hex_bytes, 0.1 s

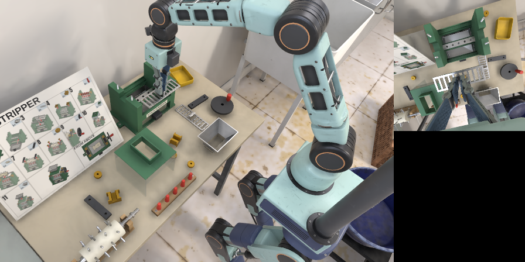R -18 757 733, 0 100 -1, 65 0 76, 7. Base. Camera 1749, 11 80 60, 99 -13 0

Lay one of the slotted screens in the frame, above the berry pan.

800800800800800800FF28C67B9803
